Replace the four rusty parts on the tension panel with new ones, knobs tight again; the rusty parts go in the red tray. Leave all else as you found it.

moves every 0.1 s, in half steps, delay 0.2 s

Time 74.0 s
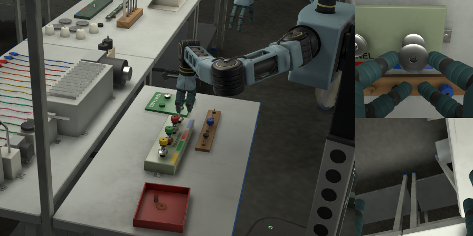C528 R573668786500600500452500412112t519434631i519566631m481566631r481434631e642626817 L517714679500600500522500597027t519521631i519478631m481491628r481512628e544651607

L502542501e495504507
L502540501e495504507
L503534499
L503522499
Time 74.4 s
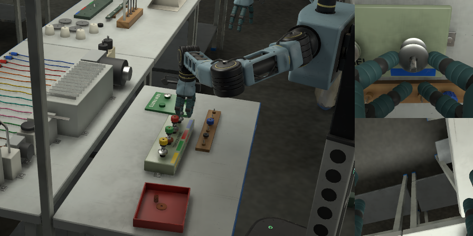C528 R573668786500600500452500412112t519434631i519566631m481566631r481434631e642626817 L517721679500600500522500597027t519521631i519478631m481491628r481512628e543652608

hold
hold
hold
Lt500497499i500506499
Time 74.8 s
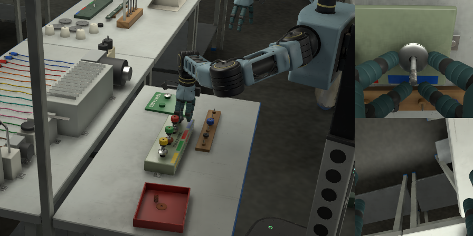C528 R573668786500600500452500412112t519434631i519566631m481566631r481434631e642626817 L517723679500600500522500597026t519520631i519478631m481491628r481512628e543652608

Lt500501500i500501500
Lt500502500i500498500m500498500r500502500
L503498499t500504500i500496500m500495500r500505500
L503480499t500507500i500493499m500487501r500511501
L503462499t500501500i500504500m500492503r500505503
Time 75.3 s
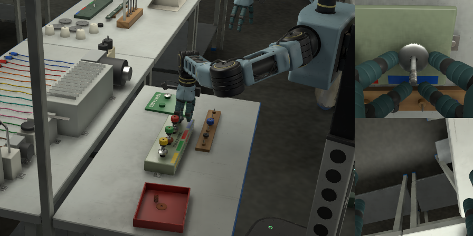C528 R573668786500600500452500412112t519434631i519566631m481566631r481434631e642626816 L517723679500600500522500597030t519522631i519476631m481490628r481513628e543653608

L502444501t500495499i500508498m500500501r500498501
L502436501t500496500i500504500m500499502r500499502
L501434503t500496500i500504500r500500501
L502438507t500500501m500500501r500499500
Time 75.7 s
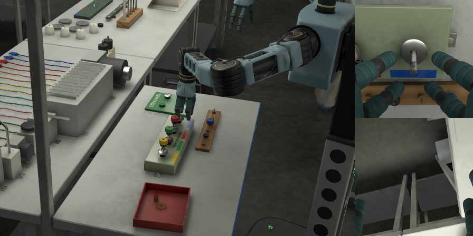C528 R573668786500600500452500412112t519434631i519566631m481566631r481434631e642626817 L517717679500600500522500597028t519523630i519478631m481483630r481518630e543651607

L502452526t500496499i500507498m500506498r500493498
L504470548t500499500i500502500m500501500r500498500
L503500582t500495499i500506498m500505498r500495498
L505526608t500499501i500498501m500496501r500505501
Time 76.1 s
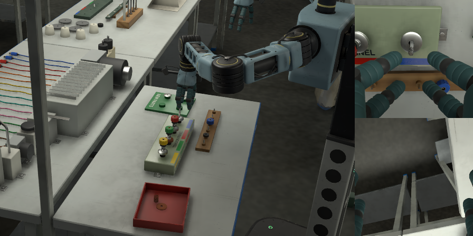C528 R573668786500600500452500412112t519434631i519566631m481566631r481434631e642626816 L517708681500600500522500597022t519520631i519482630m481485630r481515630e542649609

L506546629
L507556638
L507558632t500501500
L507556615
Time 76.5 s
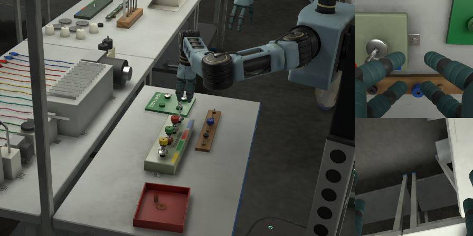C528 R573668786500600500452500412112t519434631i519566631m481566631r481434631e642626817 L517712698500600499522500597020t519519631i519482631m481483631r481518631e534654627

L507552583
L505546553
L503532527
hold
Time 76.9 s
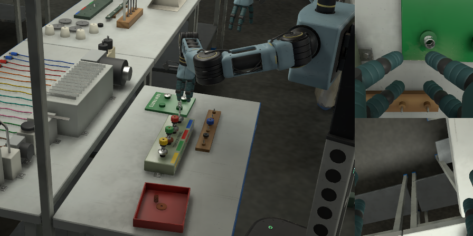C528 R573668787500600500452500412112t519434631i519566631m481566631r481434631e642626817 L518721717501600499522501597022t519519631i519481631m481482631r481519631e532659643

hold
hold
hold
L501510498
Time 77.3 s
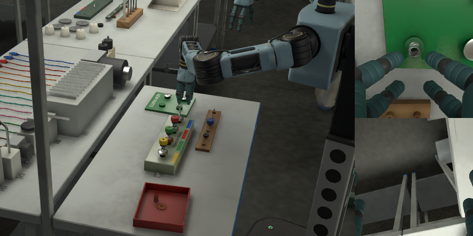C528 R573668786500600500452500412112t519434631i519566631m481566631r481434631e642626817 L518724719500600500522500597022t519519631i519481631m481482631r481519631e532660644

L500522500
L500530500
L500530500t500495500i500505500m500504500r500495500
L501520498
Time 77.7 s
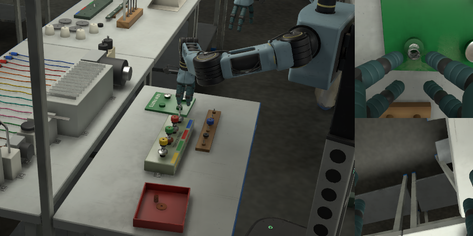C528 R573668787500600500452500412112t519434631i519566631m481566631r481434631e642626817 L518727719500600500522500597022t519519631i519481631m481482631r481519631e533661645

Lt500495500m500505500
Lt500495500i500505500m500505500r500495500
Lt500495500i500505500m500504500r500495500
Lt499500500i500499500m500505500
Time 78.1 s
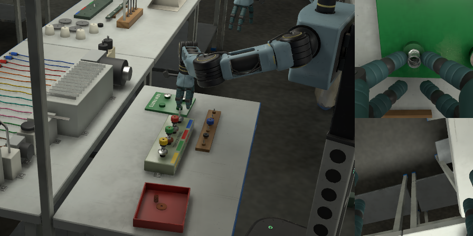C528 R573668787500600500452500412112t519434631i519566631m481566631r481434631e642626817 L518730719500600500522500597012t519514631i519486631m481486631r481514631e533662645

Lt500501499i500500499m500505500r500495500
Li500500499r500495500
Lm500505500r500495500
Lm500503500r500497500
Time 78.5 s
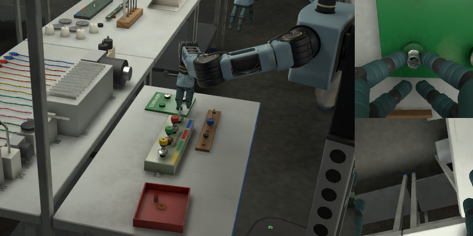C528 R573668787500600500452500412112t519434631i519566631m481566631r481434631e642626817 L518730719500600500522500597013t519514631i519485631m481492631r481509631e533662645

L503500499t500497499i500506498m500504498r500496498
Lt500493498i500511496m500509495r500491495
hold
hold
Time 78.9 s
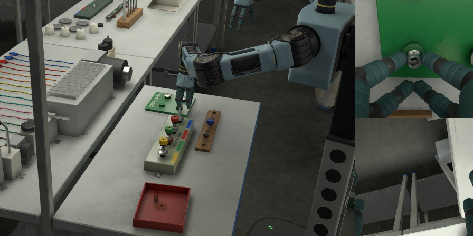C528 R573668787500600500452500412112t519434631i519566631m481566631r481434631e642626817 L518730719500600500522500597010t519513630i519487630m481494631r481506631e533662645

L501482498
L501464496
L501446485
L502438469
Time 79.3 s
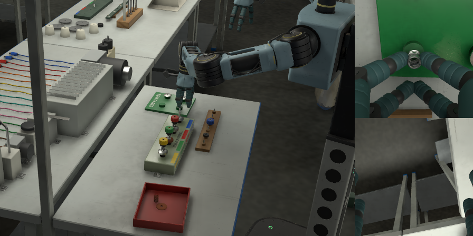C528 R573668787500600500452500412112t519434631i519566631m481566631r481434631e642626817 L518728719500600500522500597009t519513630i519487630m481494630r481506630e533661644

L500434439
L499434406e506460411
L497436382
L497438368
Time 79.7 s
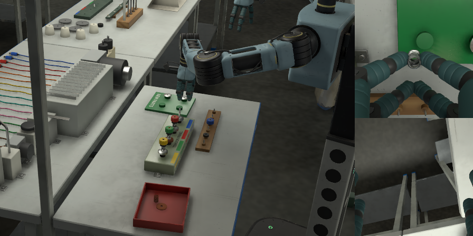C528 R573668787500600500452500412112t519434631i519566631m481566631r481434631e642626817 L517718711499600500522500597009t519513630i519487630m481494630r481506630e532657635

L499444370
L500450379
L500466398
L499482417
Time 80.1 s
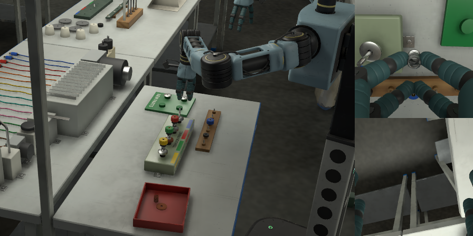C528 R573668786500600500452500412112t519434631i519566631m481566631r481434631e642626817 L517708690499600501522499597009t519513630i519487630m481494630r481506630e538650616

L501504443
L501518466
L501518484
hold
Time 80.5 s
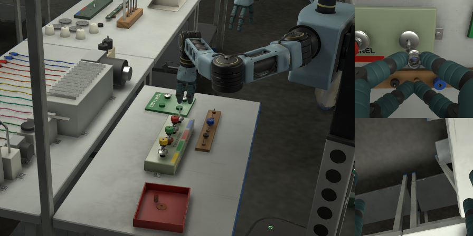C528 R573668786500600500452500412112t519434631i519566631m481566631r481434631e642626817 L517707679500600501522500597009t519513630i519487630m481494630r481506630e543649607

hold
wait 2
L502504501
L502508501
L502512501
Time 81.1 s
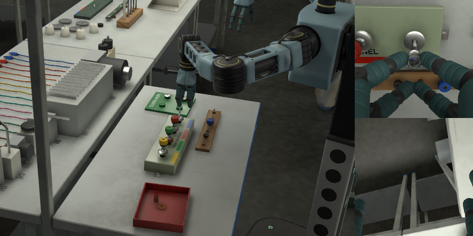C528 R573668786500600500452500412112t519434631i519566631m481566631r481434631e642626817 L517709678500600500522500597009t519513630i519487630m481494630r481506630e544649607

L502512501
hold
L503504499
hold
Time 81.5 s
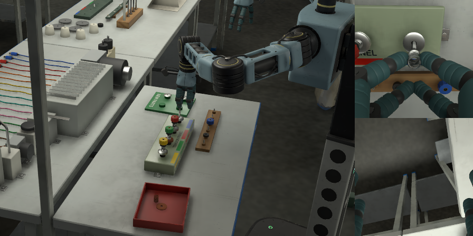C528 R573668786500600500452500412112t519434631i519566631m481566631r481434631e642626817 L516711678500600500522500597009t519513630i519487630m481494630r481506630e543649607

hold
hold
L501512498
L501524498
L503534499
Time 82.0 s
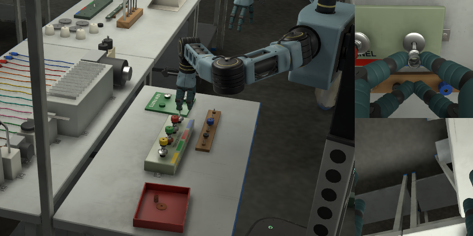C528 R573668786500600500452500412112t519434631i519566631m481566631r481434631e642626817 L517711678500600500522500597009t519513630i519487630m481494630r481506630e544650607

L502536501
L503534499
L503530499
L503520499
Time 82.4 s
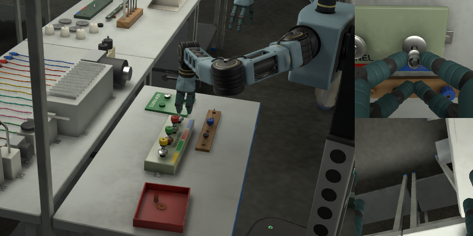C528 R573668786500600500452500412112t519434631i519566631m481566631r481434631e642626817 L516717678500600500522500597009t519513630i519487630m481494630r481506630e543651607

hold
hold
hold
hold
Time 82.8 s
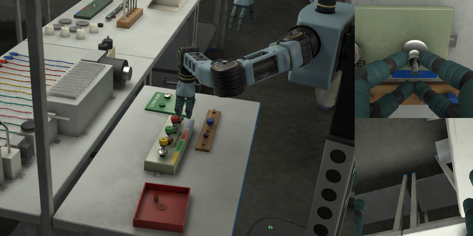C528 R573668786500600500452500412112t519434631i519566631m481566631r481434631e642626817 L516720678500600500522500597009t519513630i519487630m481494630r481506630e543652607

L502498501t500497499i500504499m500504498r500496498
Lt500500501i500500501m500499500r500501500
Lt500502500i500498500m500498500r500502500
L502496501t500501500i500500499m500499500r500501500
L503482499t500503499i500498499m500498500r500502500
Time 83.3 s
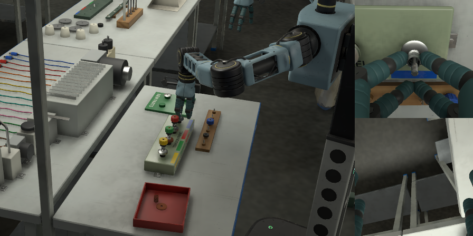C528 R573668786500600500452500412112t519434631i519566631m481566631r481434631e642626817 L516720678500600500522500597012t519514631i519486631m481493630r481507630e543652608

L503464499t500504500i500496500m500496500r500504500
L503448499t500509500i500491500m500487500r500513500
L504442499t500506500i500494500
L510448495i500496500m500490500r500510500
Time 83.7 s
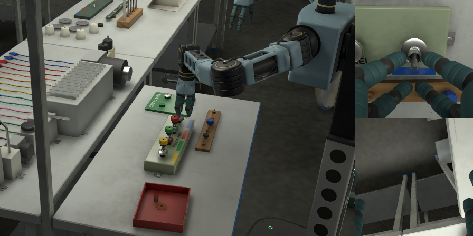C528 R573668786500600500452500412112t519434631i519566631m481566631r481434631e642626817 L516715678500600500522500597020t519518631i519482631m481488630r481512630e544651607

L518462490
L537486479m500497501
L556510467
L580536454
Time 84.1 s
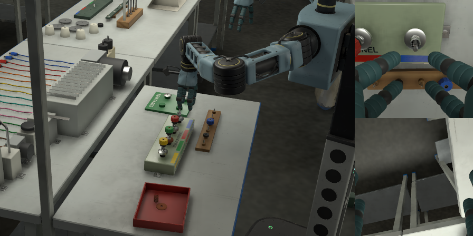C528 R573668786500600500452500412112t519434631i519566631m481566631r481434631e642626817 L519709677500600500522500597027t519522631i519479631m481479631r481521631e545649605

L593552446
L595560446
L585558451
L563552465
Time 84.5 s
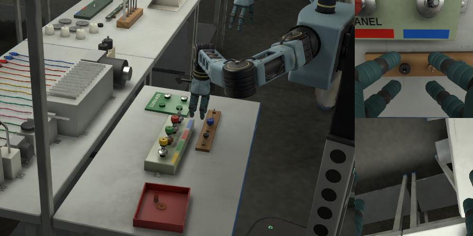C528 R573668786500600500452500412112t519434631i519566631m481566631r481434631e642626817 L532716669499600500522500597027t519522631i519479631m481478631r481522631e553648596

L541542478
L523528489
L510514495
hold
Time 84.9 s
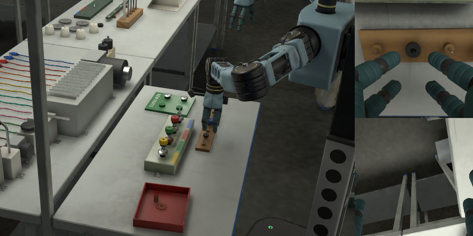C528 R573668786500600500452500412112t519434631i519566631m481566631r481434631e642626816 L541724664500600500522500597027t519522631i519479631m481478631r481522631e557647593

hold
hold
L502514501
L502530501
L502542501
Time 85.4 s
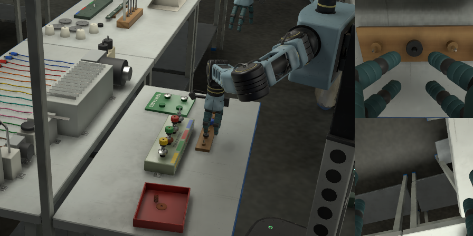C528 R573668786500600500452500412112t519434631i519566631m481566631r481434631e642626817 L541725664500600500522500597027t519522631i519479631m481478631r481522631e557647593

L502542501t500495501i500505501m500507500r500495501
L503530499t500498500i500501500m500503499r500499500
Lt500496499i500507498m500508497r500494498
Lt500495500i500505500m500506500r500495500
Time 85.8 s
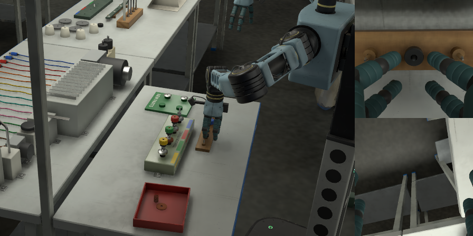C528 R573668786500600500452500412112t519434631i519566631m481566631r481434631e642626817 L541732664500600500522500597022t519519631i519481631m481481631r481519631e556650594

Lt500496500m500504500r500496500
L500498500t500502501i500498501m500502501r500498501
Lm500503501r500497501
Lt500499500i500502499m500501500r500499500
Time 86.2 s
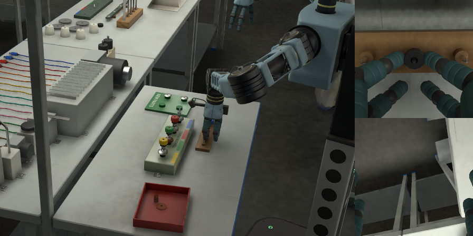C528 R573668786500600500452500412112t519434631i519566631m481566631r481434631e642626817 L541732664500600500522500597018t519517631i519483631m481486631r481515631e556650594

Lt500494498i500508497m500505498r500495498
Lt500491497i500512496m500508496r500492496
Lt500499500i500501500m500501500r500499500
Lt500497499i500505498m500504499r500496499
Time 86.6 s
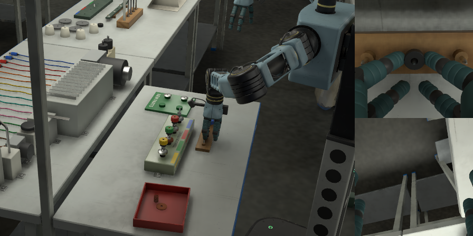C528 R573668786500600500452500412112t519434631i519566631m481566631r481434631e642626817 L541732664500600500522500597016t519516631i519484630m481490629r481511629e556650594

Lt500494498i500509497m500505498r500495498
Lm500506498r500494498
hold
L503488499
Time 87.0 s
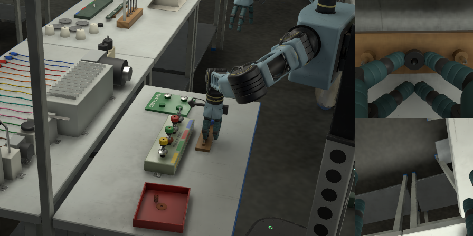C528 R573668786500600500452500412112t519434631i519566631m481566631r481434631e642626817 L541732664500600500522500597015t519516630i519485630m481494628r481507628e556650594

L503468499
L497446503
L486434510
L464428524
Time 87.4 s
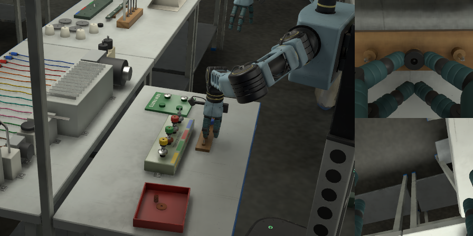C528 R573668786500600500452500412112t519434631i519566631m481566631r481434631e642626817 L541728664500600500522500597015t519516630i519485630m481494629r481507629e557648593

L436424539
L416424551e447502547
L409428555
L415442551
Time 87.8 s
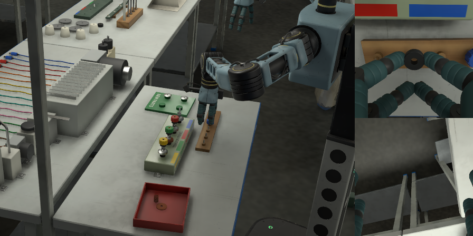C528 R573668786500600500452500412112t519434631i519566631m481566631r481434631e642626816 L534717668500600500522500597015t519516630i519485630m481494629r481507629e555648595

L430462543
L449484531
L470506519
L484516509
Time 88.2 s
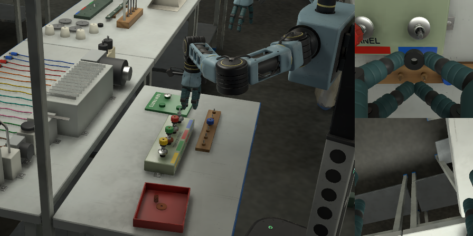C528 R573668786500600500452500412112t519434631i519566631m481566631r481434631e642626816 L519709677501600500522500597015t519516630i519485630m481494629r481507629e545649605

L494514504
hold
hold
L503500499
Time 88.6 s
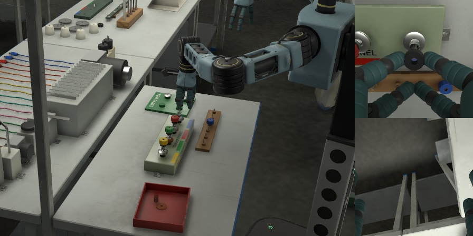C528 R573668786500600500452500412112t519434631i519566631m481566631r481434631e642626817 L517711678500600500522500597015t519516630i519485630m481494629r481507629e544650607

hold
L503500499
L503504499
L502508501
L502512501
L502512501
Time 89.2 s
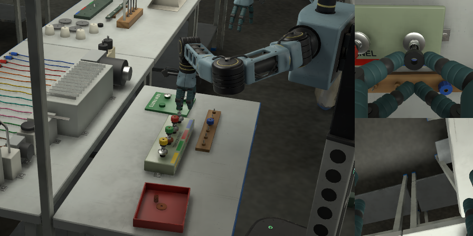C528 R573668786500600500452500412112t519434631i519566631m481566631r481434631e642626817 L517711678500600500522500597015t519516630i519485630m481494629r481507629e544650607

hold
hold
hold
hold
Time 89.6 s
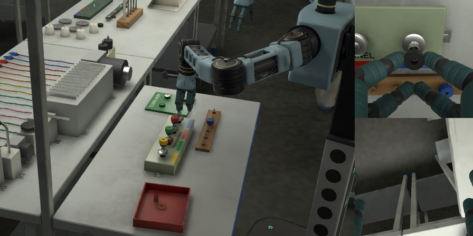C528 R573668786500600500452500412112t519434631i519566631m481566631r481434631e642626817 L517713678500600500522500597015t519516630i519485630m481494629r481507629e543650607

L503508499
L501518498
L501522498
L503520499
L503512499
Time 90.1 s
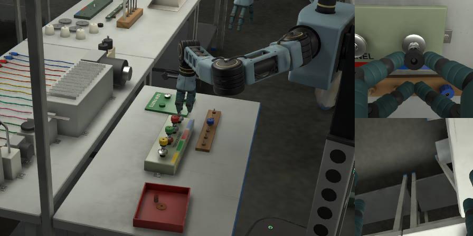C528 R573668786500600500452500412112t519434631i519566631m481566631r481434631e642626817 L516715678500600500522500597015t519516630i519485630m481494629r481507629e543651607

hold
hold
hold
Lt500496499i500507498m500503499r500497499
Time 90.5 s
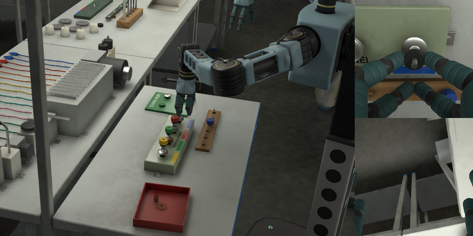C528 R573668786500600500452500412112t519434631i519566631m481566631r481434631e642626817 L516717678500600500522500597015t519516630i519485630m481494629r481507629e544651607

Lt500499500i500502500m500501500r500499500
Lt500501500i500499500m500499500r500501500
L502496501
L502480501t500503500i500498500m500497500r500503500
L504462501t500504500i500496500m500495500r500505500
L508450501t500510500i500490500m500485501r500514501
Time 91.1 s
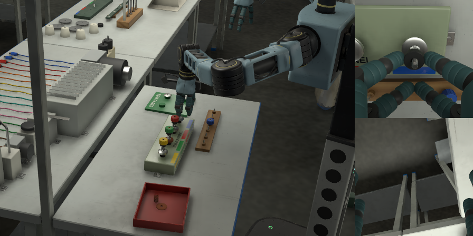C528 R573668786500600500452500412112t519434631i519566631m481566631r481434631e642626817 L516717678500600500522500597018t519517631i519483631m481493629r481508629e543651607

L516450503t500506500i500493500m500485502r500514502
L535470510m500487502r500512502
L559496520
L589528531
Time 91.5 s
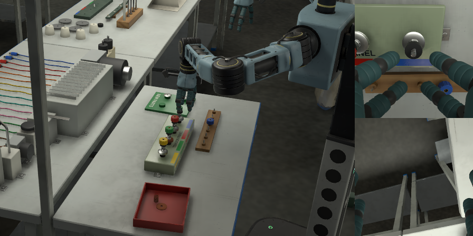C528 R573668786500600500452500412112t519434631i519566631m481566631r481434631e642626817 L518709679500600500522500597034t519525631i519476631m481480630r481520630e544649606

L611550539m500498500r500502500
L620560540e486526529
L612560537e484530533
L586556526e488526530
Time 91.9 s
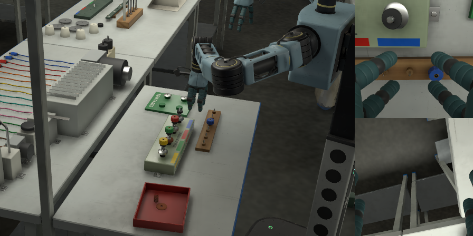C528 R573668786500600500452500412112t519434631i519566631m481566631r481434631e642626817 L532714684499600500522500597034t519525631i519475631m481475631r481525631e542652609

L558548516
L531532509
hold
hold
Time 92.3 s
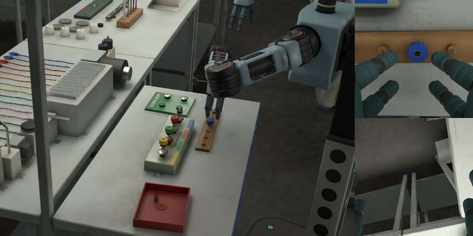C528 R573668787500600500452500412112t519434631i519566631m481566631r481434631e642626817 L545723688500600500522500597034t519525631i519475631m481475631r481525631e541656613

hold
hold
L501512498
L499526497
L501536498
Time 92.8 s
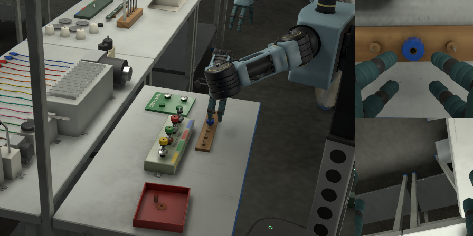C528 R573668786500600500452500412112t519434631i519566631m481566631r481434631e642626817 L546725689500600500522500597034t519525631i519475631m481475631r481525631e541657613

L501536498t500495500i500506500m500506500r500494500
L503524499t500499500i500502500m500503500r500498500
Lt500495499i500508498m500509498r500492498
Lt500496500i500505500m500505500r500495500
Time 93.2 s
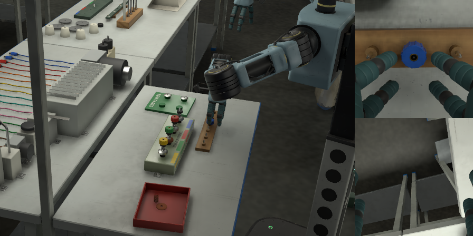C528 R573668786500600500452500412112t519434631i519566631m481566631r481434631e642626817 L546730688500600500522500597030t519523631i519477631m481477631r481523631e541659614

hold
Lt500502501i500498501m500503501r500497501
Lt500499500i500501500m500500501r500500501
L501500498t500495498i500508497m500506498r500494498
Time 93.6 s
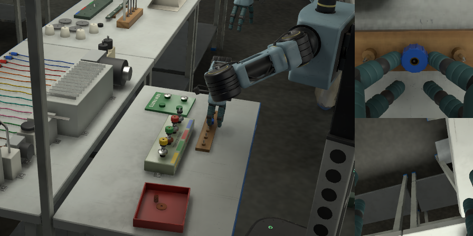C528 R573668786500600500452500412112t519434631i519566631m481566631r481434631e642626817 L546731688500600500522500597025t519521631i519480631m481482631r481518631e541659614

Lt500489497i500516495m500513495r500487495
Lt500487496i500520493m500517493r500483493
hold
Lt500488496i500519493
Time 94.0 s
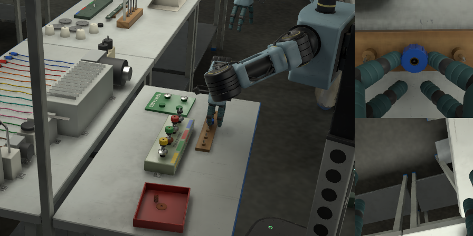C528 R573668786500600500452500412112t519434631i519566631m481566631r481434631e642626817 L546731688500600500522500597022t519520631i519481631m481490629r481510629e541659614

Lm500506497
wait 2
L502478501
L502460501500494500500
L496448505500462500500
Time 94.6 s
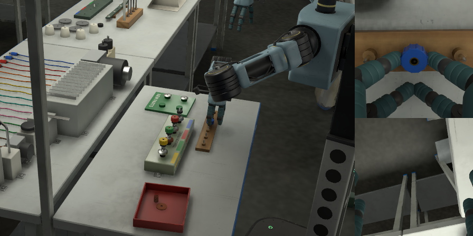C528 R573668786500600500452500412112t519434631i519566631m481566631r481434631e642626817 L546730688500600500522500597022t519519631i519481631m481494627r481506627e541659614

L491450507500426500500
L482454509500396500500
L472460507500384500500
L462464506500380500500
